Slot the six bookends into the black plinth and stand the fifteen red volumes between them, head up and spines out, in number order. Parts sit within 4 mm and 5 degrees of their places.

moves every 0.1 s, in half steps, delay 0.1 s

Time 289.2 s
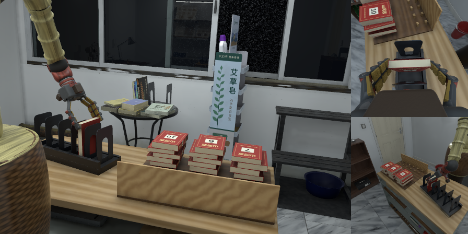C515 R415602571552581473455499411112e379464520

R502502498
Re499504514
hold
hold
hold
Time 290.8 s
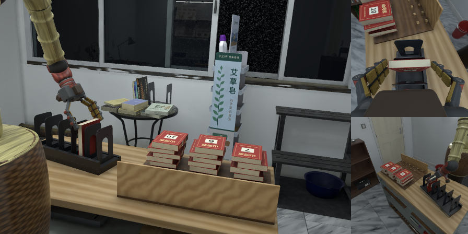C515 R415602571552581474455500411124e379464521

R504468496500502502500
R510460495
R518456494502504504500
R531458489505508508500
R545464484507512513500
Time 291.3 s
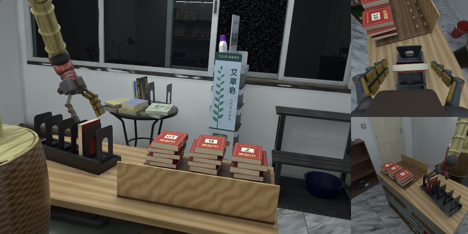C515 R418593570549583474452500412124e382456516

R564476478510516517500
R578488473512522521500
R591502469514526523500
R599506468516528525500
R601510466518528522500
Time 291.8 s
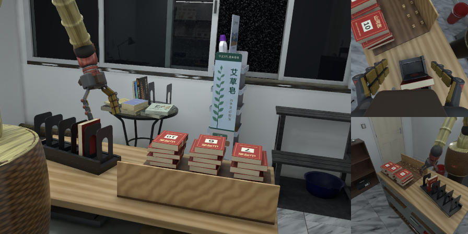C515 R435591565531592475439499421124e395451510

R601510466520530522500
R599508466522530518500
R599508468522532516500
R597508469523532514500
R595508469525530514500
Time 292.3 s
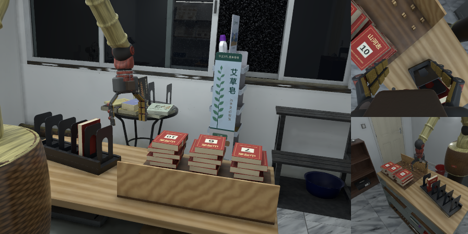C515 R463594556507599488418499442124e419450499

R593506469527530511500
R591508469527530509500
R588508472529530507500
R584506474531528505500
R582506474532528503500
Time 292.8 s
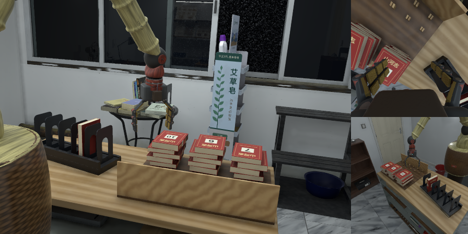C515 R486597550497599512406502465124e435452488

R582506474532526503500
R580506474534526503500
R580504476534526501500
R576506475534524501500
R574504477536522501500
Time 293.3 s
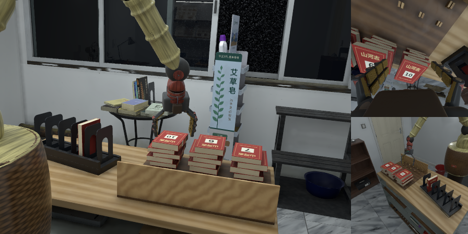C515 R506600544500592540401506488124e447457477

R572504477538522500500
R570502477538522500500
R568502477538522500500
R568502479538520500500
R564504480536518501500
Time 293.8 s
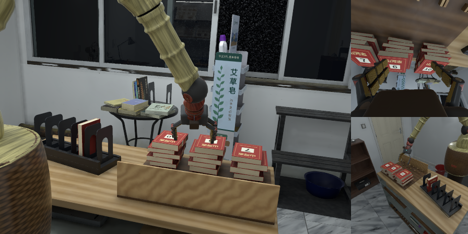C515 R525602538509575565400504508124e456469465

R559502482534516501500
R545502486528514501500
R535498489524510500500
R522496494516508498500
R512496495510506499500
